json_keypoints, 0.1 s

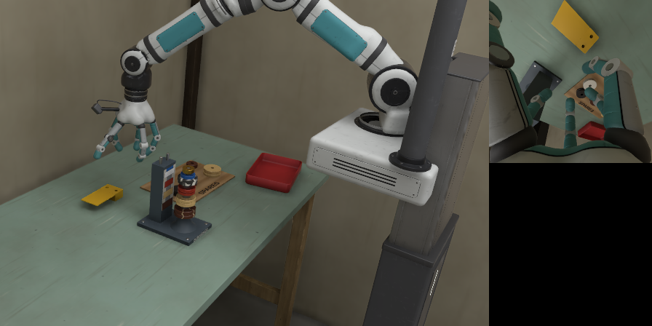R 652 249 167, 1 0 -100, -15 -99 0, 110, tips 0 -119 127, 41 -13 147, 21 28 147, -21 28 146, -41 -14 147. Camera -269 1315 789, 43 -80 -41, -85 -52 12
{"arm": {"points": [650.9, 249.9, 287.1, 661.3, 313.5, 166.8, 642.1, 185.3, 167.3], "thumb": [0.0, -118.8, 127.0], "index": [41.0, -13.4, 146.7], "middle": [20.6, 28.2, 147.0], "ring": [-20.7, 27.8, 146.2], "little": [-40.9, -13.5, 146.7]}}

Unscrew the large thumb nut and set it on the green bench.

{"arm": {"points": [614.7, 253.0, 323.0, 632.7, 314.9, 202.7, 597.9, 189.7, 203.3], "thumb": [0.0, -118.3, 127.5], "index": [41.5, -14.0, 146.7], "middle": [20.6, 28.3, 147.0], "ring": [-20.7, 27.9, 146.2], "little": [-41.4, -13.6, 146.5]}}
